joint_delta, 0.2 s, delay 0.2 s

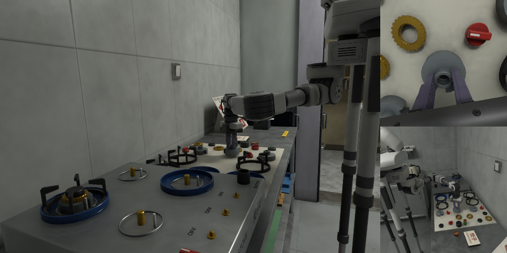R joints -61 86 93 126 96 90 55, 629 -16 59, 1 0 -100, -86 51 -1, 27. Torso joints 686. Base. Camera 306 1103 372, 43 -89 -18, -90 -43 -5

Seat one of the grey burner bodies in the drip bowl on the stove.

R420528437506439534422473 B500500500
